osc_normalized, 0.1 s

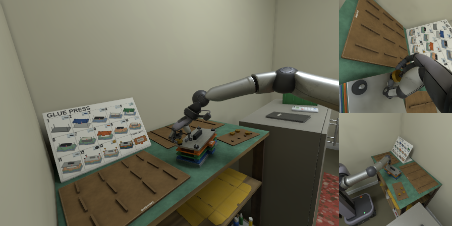R 601 43 89, 0 0 -100, 57 82 0, 18, tips 14 18 90, 14 61 92, 5 36 62, -8 34 55. Base. Camera 156 427 366, 77 -59 -24, -62 -78 -10

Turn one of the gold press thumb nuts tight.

[0.046, 0.039, -0.005, 0.000, 0.000, 0.000, 0.57, 0.000, 0.000, 0.000, 0.000, 0.000, 0.000, 0.000, 0.000, 0.000, 0.000, 0.000, 0.000, 0.000, 0.000, 0.000]
